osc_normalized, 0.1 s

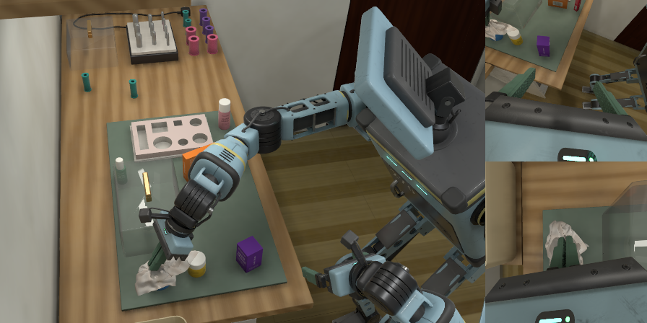R 782 -144 73, 50 -4 -86, -10 -100 -1, 3. L 485 119 207, -8 -75 -66, -99 12 -2, 110. Base. Camera 1017 597 1155, -38 -61 -70, -87 49 4

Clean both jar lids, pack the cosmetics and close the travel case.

[0.021, 0.027, 0.012, 0.000, 0.000, 0.000, 0.90, 0.000, 0.000, 0.000, 0.000, 0.000, 0.000, -1.00, 0.000, 0.000, 0.000]
